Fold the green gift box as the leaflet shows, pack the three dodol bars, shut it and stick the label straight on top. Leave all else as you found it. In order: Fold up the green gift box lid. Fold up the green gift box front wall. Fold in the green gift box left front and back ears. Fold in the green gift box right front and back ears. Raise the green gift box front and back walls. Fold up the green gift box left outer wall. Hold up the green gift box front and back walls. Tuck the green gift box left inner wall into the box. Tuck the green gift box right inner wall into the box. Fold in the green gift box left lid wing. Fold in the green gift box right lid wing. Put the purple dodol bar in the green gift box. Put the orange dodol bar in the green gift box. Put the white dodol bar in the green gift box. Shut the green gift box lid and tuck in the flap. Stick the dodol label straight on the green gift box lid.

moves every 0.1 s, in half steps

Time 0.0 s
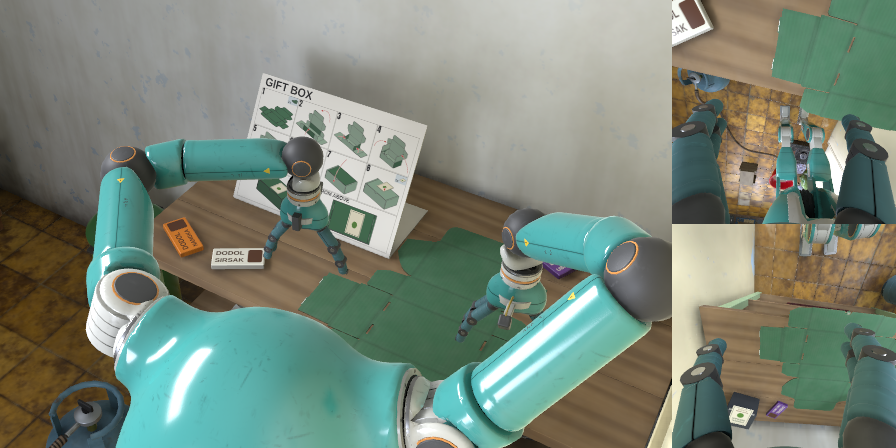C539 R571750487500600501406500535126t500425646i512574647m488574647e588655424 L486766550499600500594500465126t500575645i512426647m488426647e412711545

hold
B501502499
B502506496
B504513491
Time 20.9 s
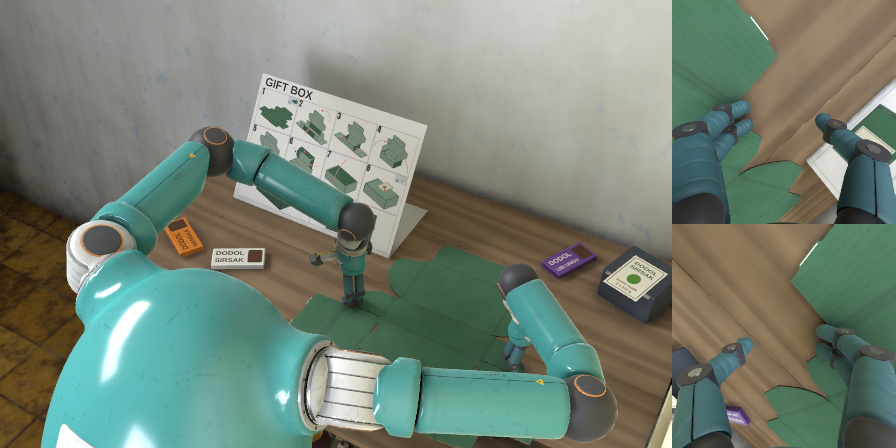C539 R599801520533594509409535477071t500456646i512543646m488543646e588735441 L505802574492594533476466591071t500544646i512456646m488457646e443722577

hold
Li500498501
Lm500500501
hold
L500502500500502500500i500498501
hold
Ri500502501
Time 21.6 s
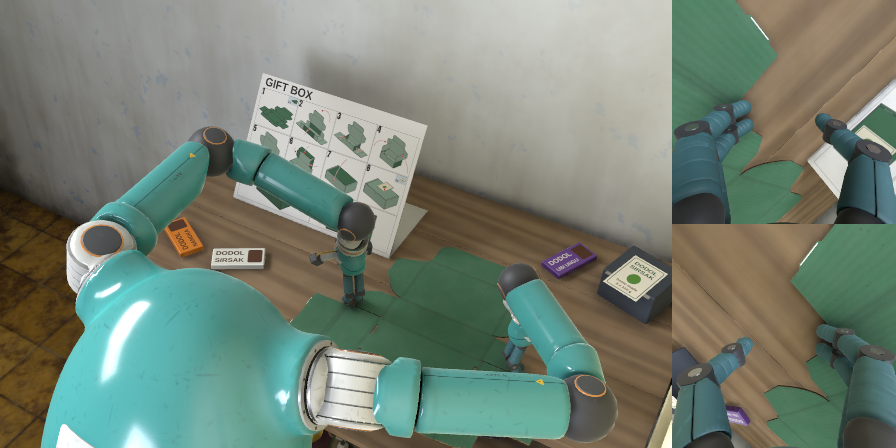C539 R599801520533594509409535477071t500456646i512543646m488543646e588735441 L505802574492594533477466591070t500544646i512456647m488457647e443722577

R500492500 Li500498500
R500480498m500503500 Lm500500499
R500468498i500499500m500499500 L498502500i500498500
R500464500m500498500
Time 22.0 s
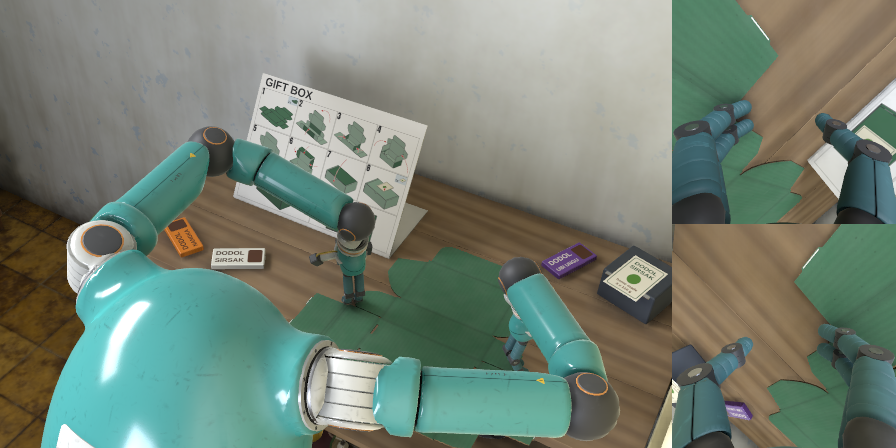C539 R599796520534594509409535477072t500456646i512545647m488545647e588733440 L505802574492594533477466591070t500544646i512457647m488457646e443722577

R502470500i500498499m500497500 Li500499500
hold
R500498500
hold
hold
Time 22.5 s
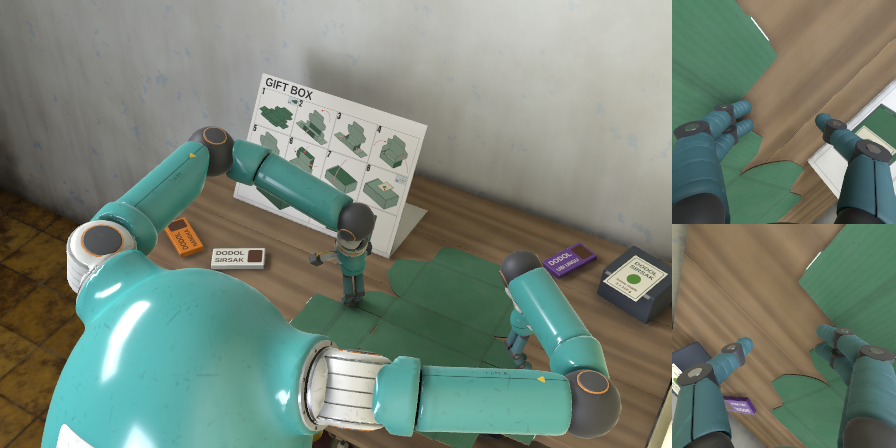C539 R599793520534594509409535477070t500456646i512543646m488543647e589732440 L504802574492594533477466591070t500544646i512457647m488457646e443722577

R500498520508504515500t500495500i500505500m500505500 L500486502t500492500i500508500m500509500
R502496538517508532500 L502470502t500488500i500512500m500512501
R501496544518508538500 L502462500t500488500i500512500m500512501
R501496544518508538500 L501466492500496500500t500488500i500512500m500512500
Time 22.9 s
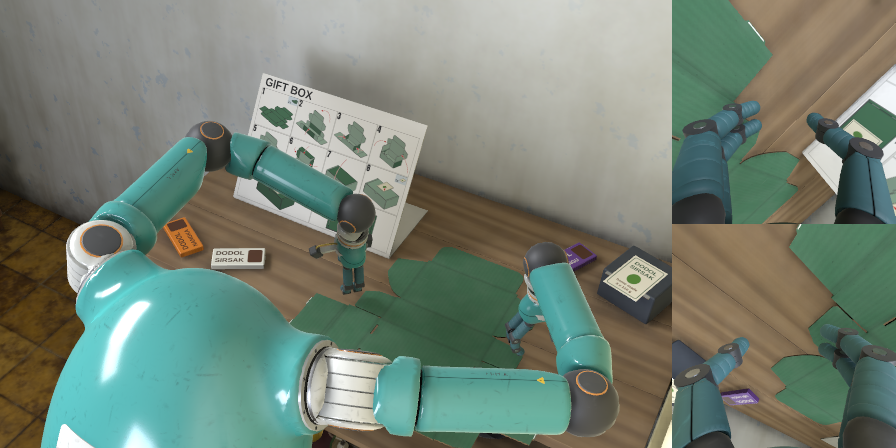C539 R599793528512598518402515484079t500451646i512547646m488548647e589733442 L504796574492594533477466591048t500533646i512467647m488468647e442719578

R501496546520510536500 L505484458497486494500t500495500i500504500m500503500
R501496546520508536500 L511500423494476485500t500493499i500506499m500506499
R501496544520508536500 L513508405492470483500t500497500i500503500m500504500
R501496544520508536500 L513510401490468483500t500496500i500505500m500505500e526512487
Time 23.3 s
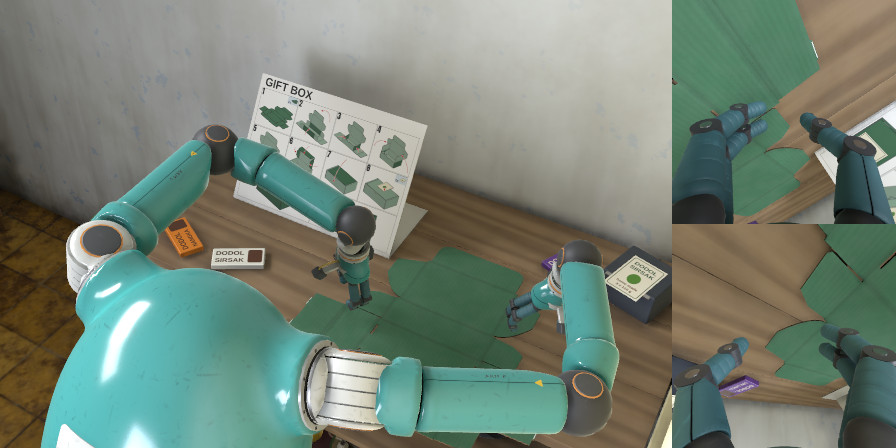C539 R598792538487594533401489492080t500451646i512548646m488548647e588738445 L507795557496596527457474586035t500526645i512473646m488475646e445720576

R501498544520508536500 L511510401490468483500t500498500i500502500m500502500
R501498544520508536500 L511510401490468483500t500489497i500508498m500508498
R501498544520508536500 L511510403490470483500t500499500i500502500m500501500
R501496544520510538500 L511508403492470481500t500495499i500504499m500504499
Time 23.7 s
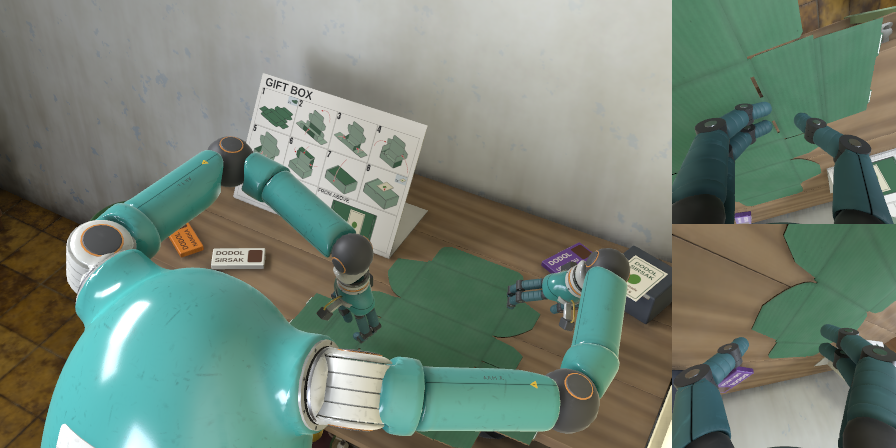C539 R598791548465581548407463494080t500451646i512548646m488548647e586745452 L509797535503598521435486575024t500521644i512478646m488479646e451724572

R499496544518510536500 L511510403492468483500t500504501i500499501m500498501
R499498544518508536500 L511510403490468483500t500503501i500499501m500498501
R501498544520508536500 L510508411492472483500
R501500542518508534500 L506506424494476485500e534516470
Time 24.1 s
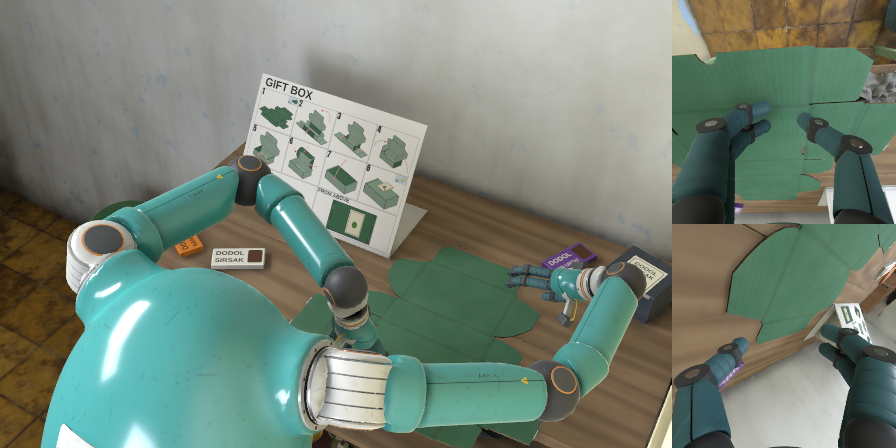C539 R598790558448560561421439492080t500451646i512548646m488548647e583751462 L511799515512598517419500559029t500523645i512477647m488478647e460730565

R500498538515508530500 L505506440493480489500e527510475
R500498532513506524500 L505504458495486493500e518510482
R500500518508504515500 L502502478
R499500506 L501502492498498498500
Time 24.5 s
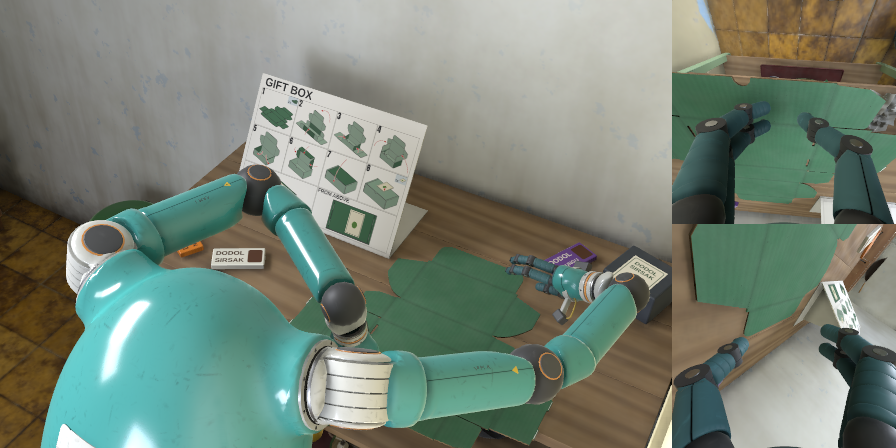C539 R597790564442547567431429490080t500451646i512548646m488548647e579754472 L512800507515598515415505552029t500524645i512477647m488477647e464732561

hold
hold
R502502500500500500500
hold
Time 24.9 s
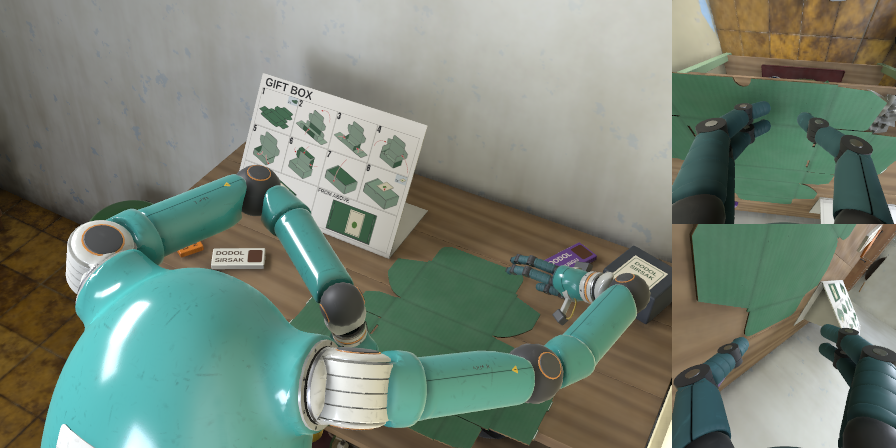C539 R598790564442547567431429490080t500451646i512548646m488548647e579754472 L512800507515598515415506552029t500524645i512477647m488477647e464732561

hold
hold
R500502500 L500514500
R500504498 L502526502
R500506498 L502530502
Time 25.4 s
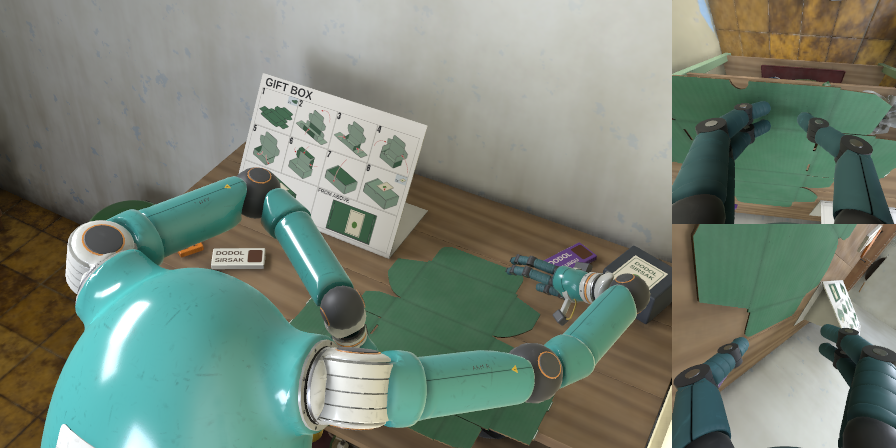C539 R598790564442547567431429490080t500451646i512548646m488548647e579754472 L512803507515598515415506552029t500524645i512477647m488477647e464734561

R502506498 L500528500
R502506498 L500524500
R498506502 L500522500
R479504512 L500522500t500501500
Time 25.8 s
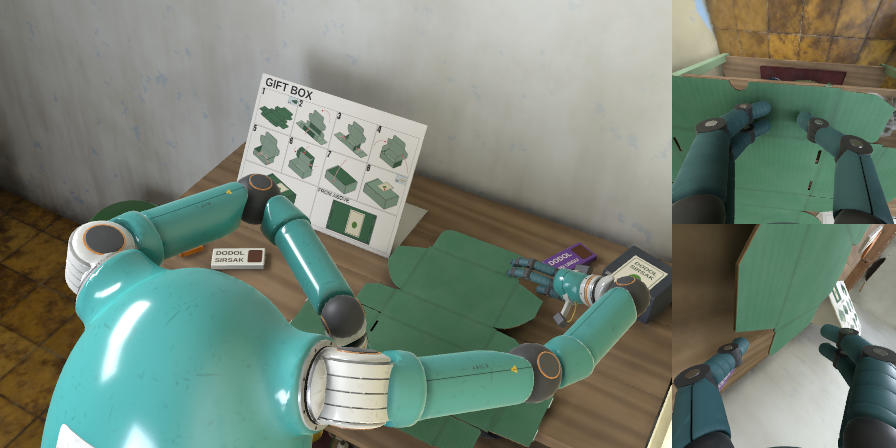C539 R598791563442547567431429490080t500451646i512548646m488548647e578754473 L512808507515598515414505552029t500524645i512477647m488477647e464737560

R457502523 L500522500
R449500528 L498514500
R451500529e500512486
R457494525 L500500500
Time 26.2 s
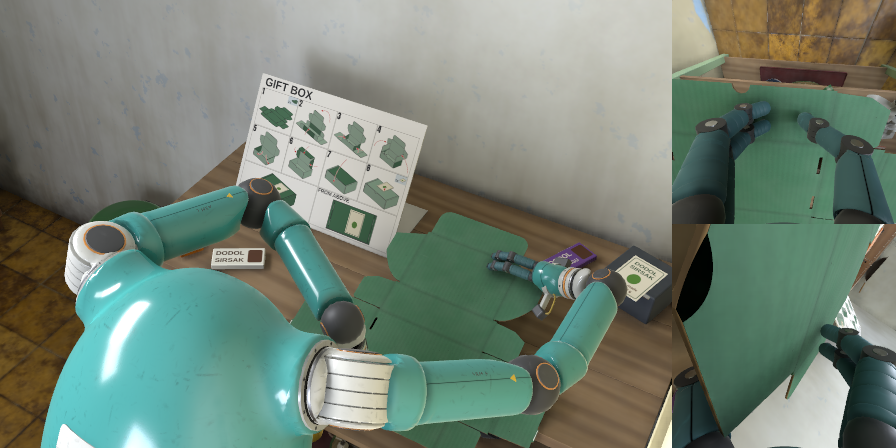C539 R588792569442547567430429490080t500451646i512548646m488548647e578758469 L512811507515598514415506552029t500524645i512477647m488477647e464739560

R466484518498500502500 L502494502502500498500
R477470511496500502500 L504468504509502493500
R487464505496500504500 L505446509516502486500
R496476502 L511450523523504476500
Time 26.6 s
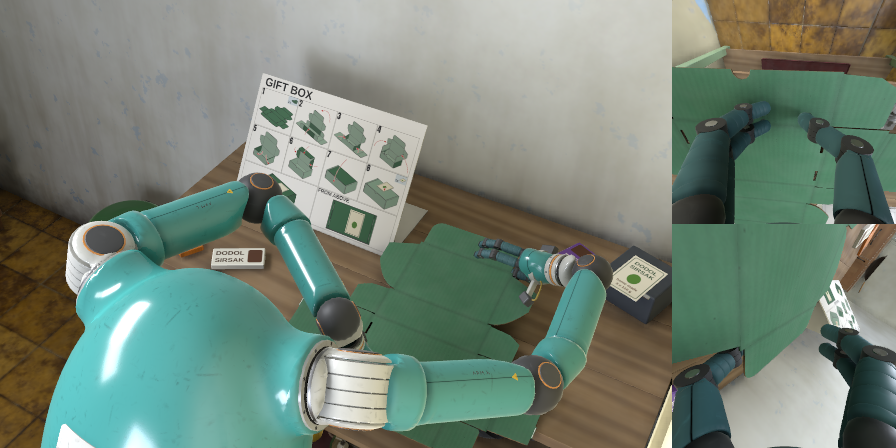C539 R582786572442547566432428492080t500451646i512548646m488548647e579757469 L513805508521596521415507553030t500524645i512477647m488477647e465735560

R500492500 L520470538528508469500
L526486551532510463500e497472506
L530494558534510462500
L532496558534512462500
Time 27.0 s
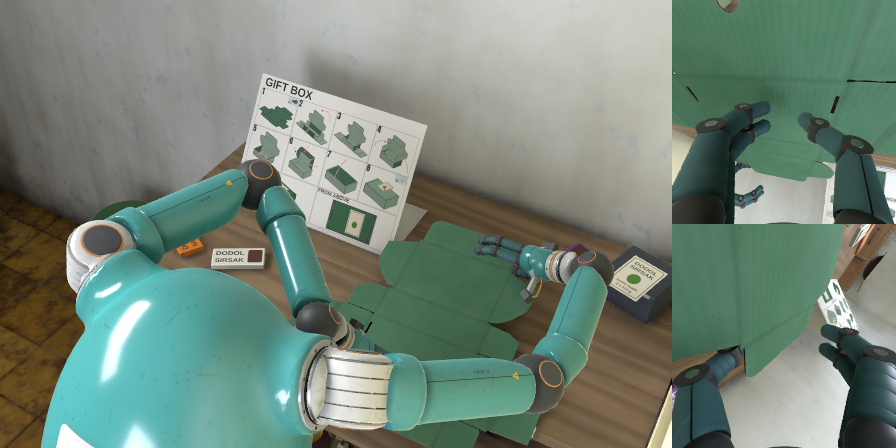C539 R583785572441547566432427492080t500451646i512548646m488548647e579756469 L519800519546580539422516561030t500524645i512477647m488477647e464729562

L528500553532510463500
L523512543525508475500
L515526526514504485500
L509530513505502492500
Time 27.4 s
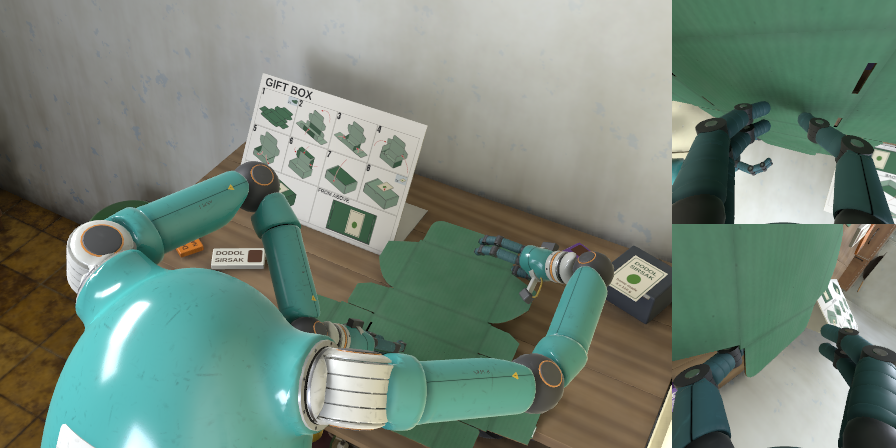C539 R582785572441547566432427492080t500451646i512548646m488548647e579756469 L524802529563561548430519569029t500524645i512477647m488477647e463732562

L502528504
L500520500
hold
hold
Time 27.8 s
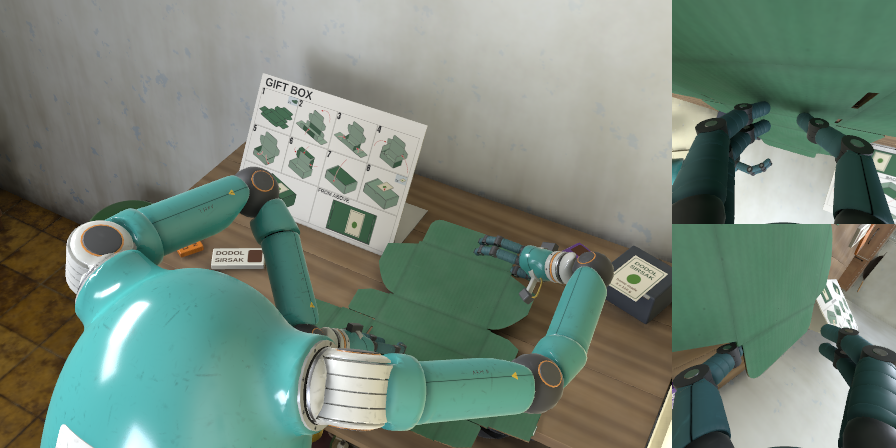C539 R582785572441547566432427492081t500450646i512548646m488548647e579756469 L525804529564559549430519569028t500523645i512477647m488477647e463734562

hold
Rt500502499 Lt500502502
R502498502
Lt500503502
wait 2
Lt500504502
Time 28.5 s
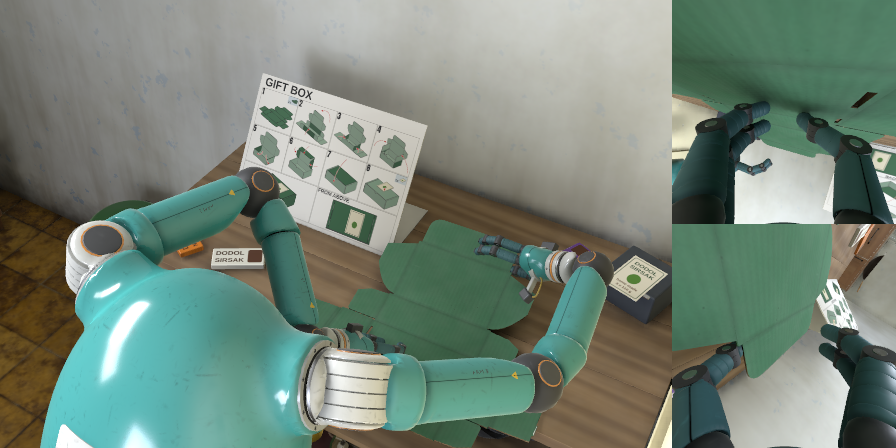C539 R582785572441547566432427492080t500451645i512548646m488548647e579756469 L525804529564559549430519569028t500523645i512477647m488477647e463734562

Rt500502501e494512503
Re487522507 Li500500499
Re487524509
Re487520509 Lt500505502e502500498
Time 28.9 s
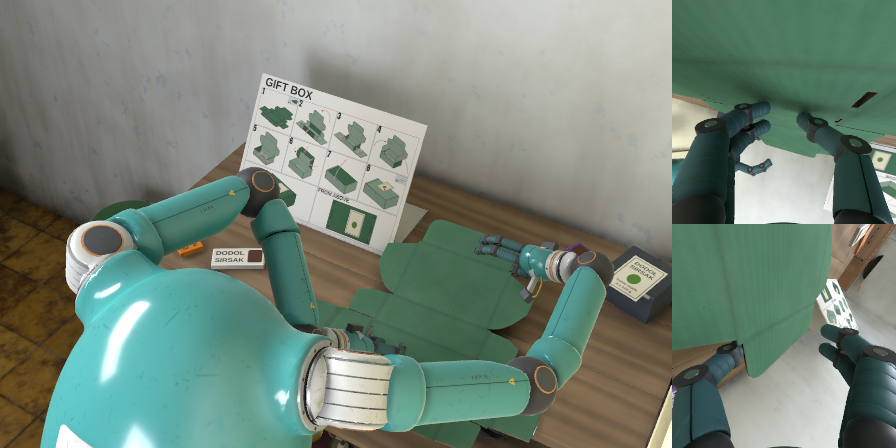C539 R582785572441547566432427492080t500451646i512548646m488548647e577760471 L525804529564559549430519569028t500523646i512477646m488477647e463734562

R502500502 Lt500505501
Li500500501
Lt500505501
Rt500501500
hold
Lt500505502
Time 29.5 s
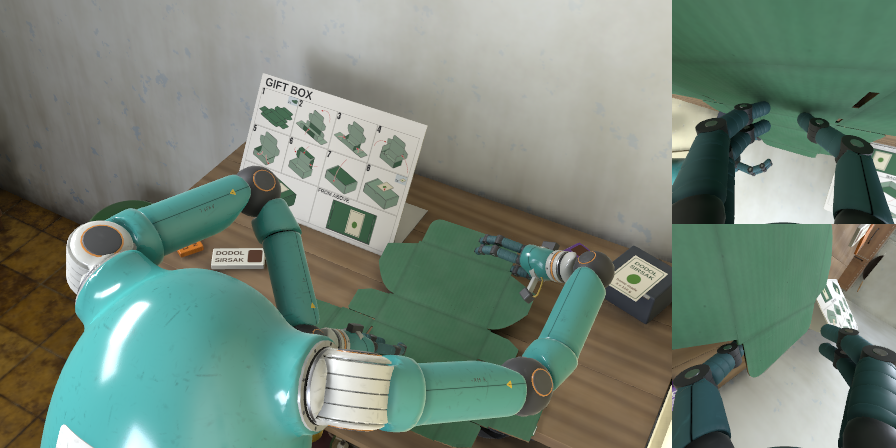C539 R582785572441547566432427492080t500451646i512548646m488548647e576761471 L525804529564559549430519569029t500524645i512477647m488477647e464733561

R490484499
R476458495500496498500 L500516500
R469440487498492500500
R469432474496494502500
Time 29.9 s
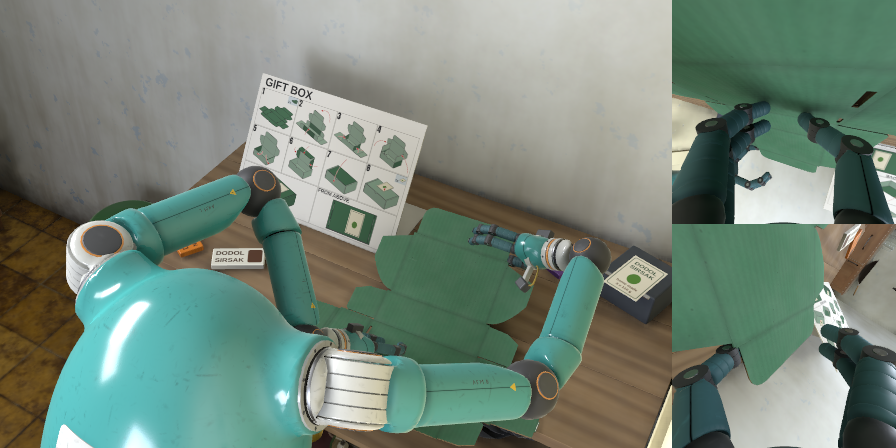C539 R578775570440548564432427490081t500450645i512548646m488548647e577759469 L525804529564559549430519569030t500524645i512477647m488477647e464733561

R470426462496498504500
R469420452493498505500t500503500
R466422442489498507500
R463428435487500507500
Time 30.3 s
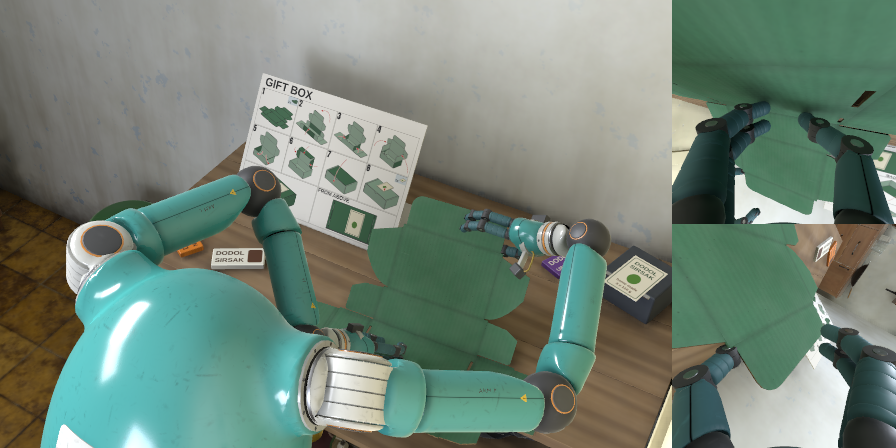C539 R571757559438550560434425494081t500450645i512548646m488548647e582755459 L525804529564559549430518569030t500525646i512477647m488477647e464733561

R461436431483500510500t500503500
R460446427479498512500
R462456427474498513500t500503500
R466468430472500515500
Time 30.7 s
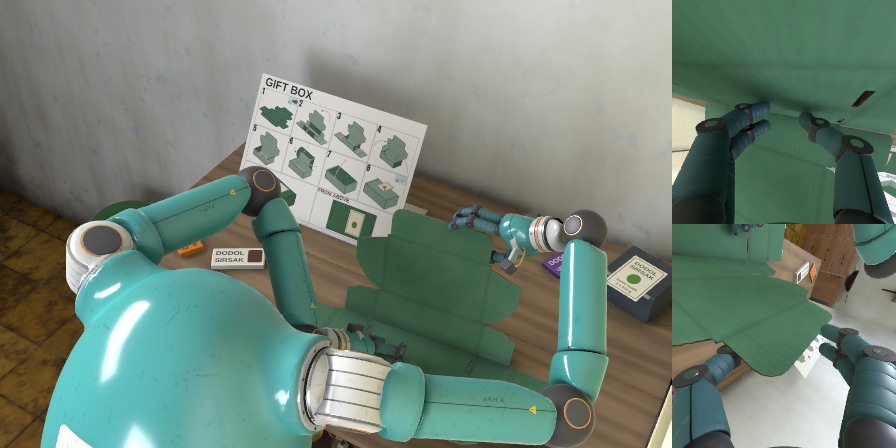C539 R562746543433553552441419507079t500452645i512548646m488548647e585750449 L525804529564559549430518569030t500525646i512477647m488477647e464733561

R467480434470500517500
R469488436468498519500e506478464
R470502440466498518500t500501501
R470516440466500518500 Lt500503501
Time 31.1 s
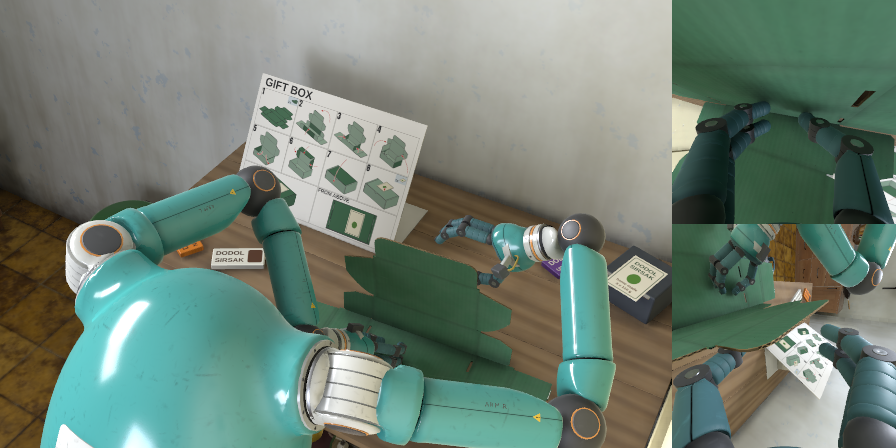C539 R554745529426555539453416527078t500453646i512548646m488548647e587746441 L525804529564559549430518569030t500525646i512477647m488477647e464733561

R475536451468500517500
R484556466472500513500t500499500
R495578489479500512500
R509594511483500510500
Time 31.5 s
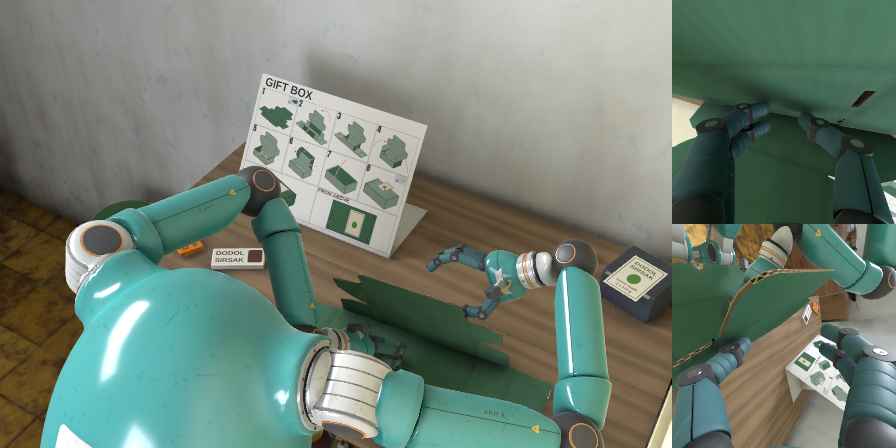C539 R551758523420553529461418543077t500454646i512548646m488548647e585749436 L525804529564559549430518569030t500525645i512477647m488477647e464733561

R513600524485500508500t500497499
R513596526485500506500e489536529
R512586521487500507500t500496499e491530527 Lt500503501
R510574515489500505500t500496500
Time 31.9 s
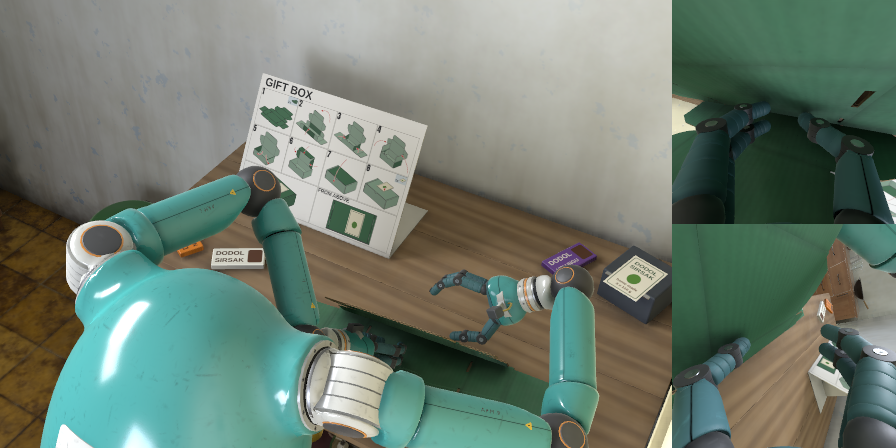C539 R553778527417551523466421551078t500453645i512548646m488548647e583758442 L525804529564559549430518569030t500524645i512477647m488477647e464733561

R507562507489500505500t500496500
R504552502489500505500t500496500
R500536500494500503500
R498520498496500502500t500492500
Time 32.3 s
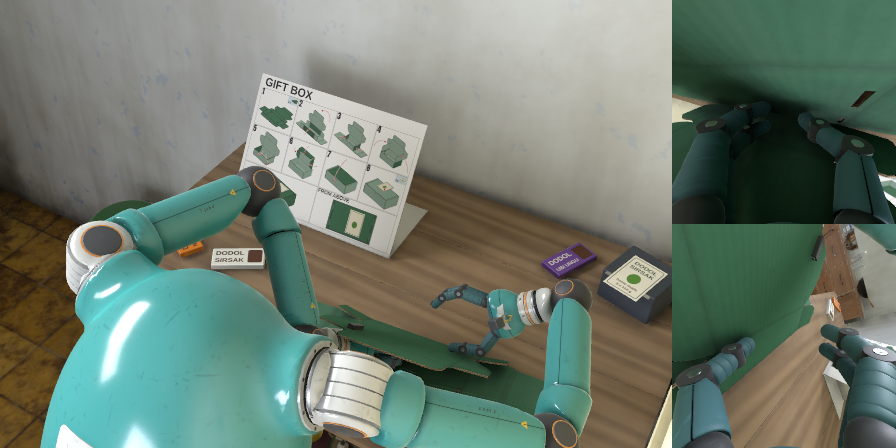C539 R554787528415550520468423556072t500459645i512548646m488548647e581762445 L525804529564559549430518569030t500525645i512477647m488477647e464733561

R498510498t500488501 Lt500502502
Rt500486501
Rt500484501
Rt500483500 L500518498
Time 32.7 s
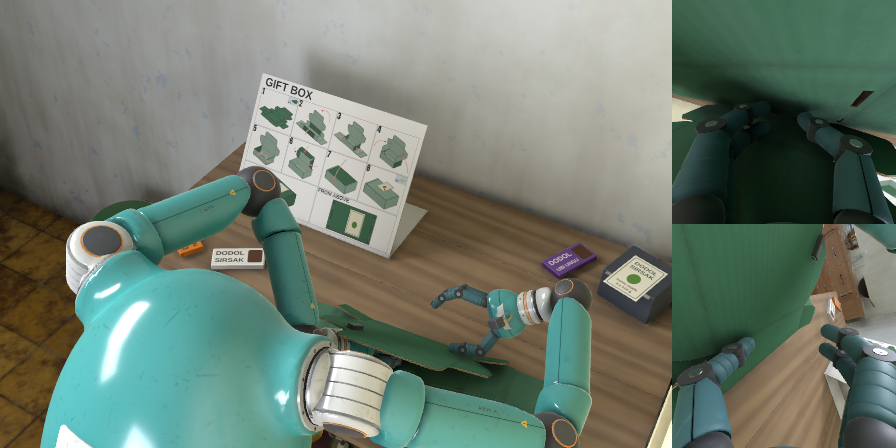C539 R554786528415550519468424556073t500458645i512548646m488548647e581762445 L525804529564559549430518569029t500524646i512477647m488477647e464733561

Rt500481500 Lt500503501
Rt500481499
Rt500479499
Rt500479498
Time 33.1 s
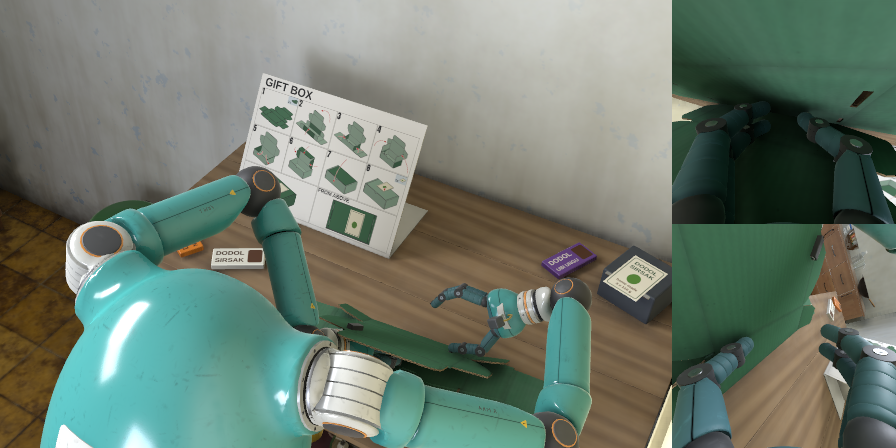C539 R554786528415550520468424556074t500456646i512548646m488548647e581762445 L525804529564558549430518569029t500524646i512477647m488477647e464733561

R502508504t500478498 Lt500503501
R509504525498496502500t500477498
R519498542494492503500t500478497
R524496551494494503500
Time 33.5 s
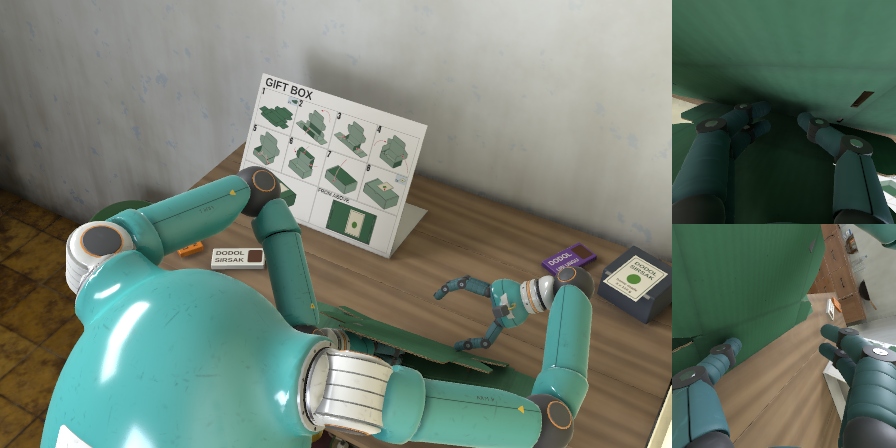C539 R556786534414549515467425557091t500439644i512548646m488548647e581762454 L525804529564559549430518569029t500524645i512477647m488477647e464733561

R523496549500498500500t500491498 Lt500503501i500500499
R516500536513498495500t500498500
R513504524521500490500t500503501
R519504514523502489500t500506501
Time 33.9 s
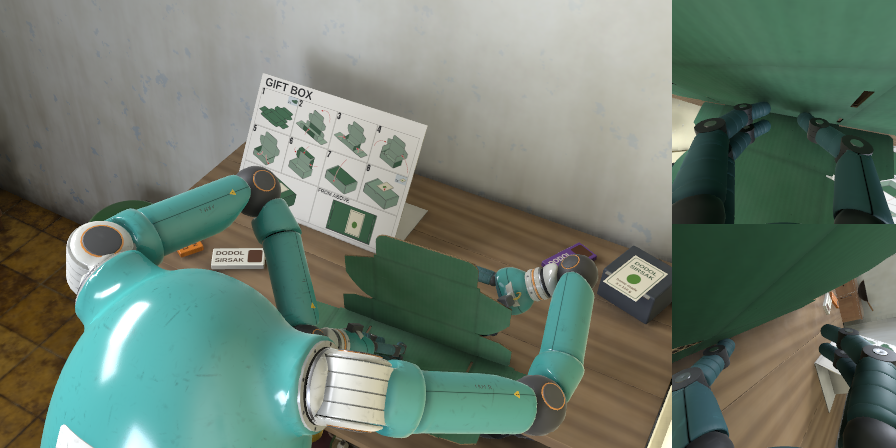C539 R560786541416551519463421550094t500437644i512548646m488548647e579761462 L525804529564559549430518569029t500524645i512477646m488477647e464733561

R529502507519500492500t500509501 Li500500501
R544498501510500497500t500512501
R559496493t500510501
R569498480e509472507
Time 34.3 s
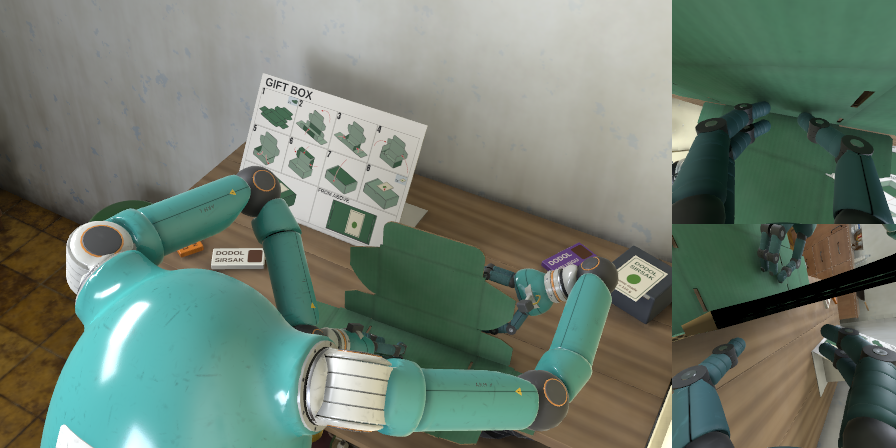C539 R570785540417552522461419544082t500449645i512548646m488548647e580758463 L525804529564559549430518569029t500524645i512477647m488477647e464733561

R572502470e509470505
R572504466
R562502471t500501500 Lt500503501
R536502482
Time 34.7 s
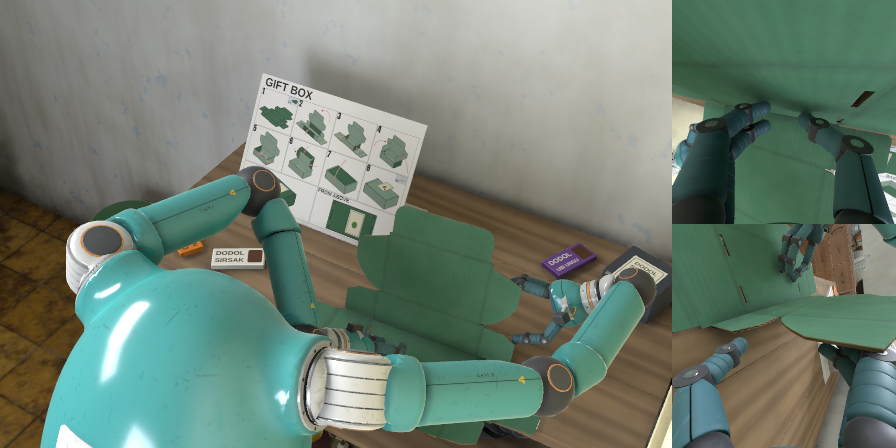C539 R584785533417552522461419544081t500450645i512548646m488548647e582753465 L525804529564559549430518569029t500524645i512477647m488477647e464733561

R513502493
hold
R502502502 Li500499500
hold
